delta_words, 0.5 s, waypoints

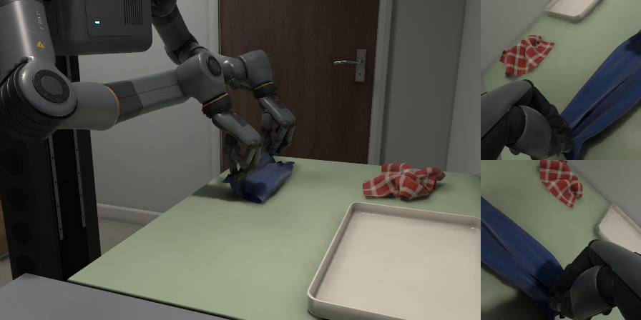R -5 277 928, -16 99 6, 96 17 -23, 0, tips 17 39 124, 24 52 125, 6 48 125, -14 43 56. L 82 277 1132, -16 99 6, -82 -16 55, 0, tips 16 -37 125, 24 -50 125, 6 -48 125, -14 -43 56. Base. Camera 333, 0 26 97, 100 0 0

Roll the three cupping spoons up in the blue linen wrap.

R right 17 up 6 near 9 tipaway 2 tipleft 6t505538479i498477489m500481487r500499501 L right 18 up 6 near 6 tipaway 3 tipleft 6t507457477i498523489m500519488r500501500 B499500500
